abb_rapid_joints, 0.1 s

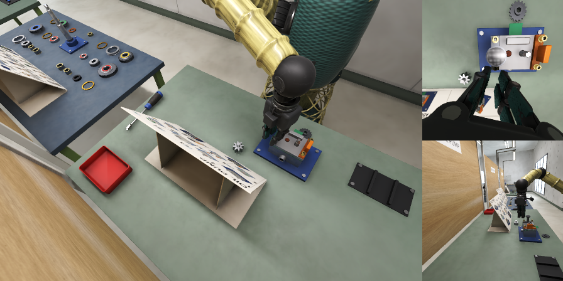R joints 132 24 58 95 -52 -78 84, 738 -31 134, 0 0 -100, 49 87 0, 19. Torso joints 408. Base. Camera 1113 -21 674, -44 -29 -85, -43 90 -8
MoveAbsJ [132.0,23.8,57.7,94.6,-52.2,-77.6,84.4], vmax, fine, tool0;
g_MoveTo 18.9;
Set_torso [407.9];
Set_base [0.0,0.0,0.0];

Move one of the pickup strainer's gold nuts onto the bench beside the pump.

MoveAbsJ [131.8,24.0,57.0,95.2,-52.3,-76.1,85.9], vmax, fine, tool0;
Set_base [0.0,0.2,0.0];
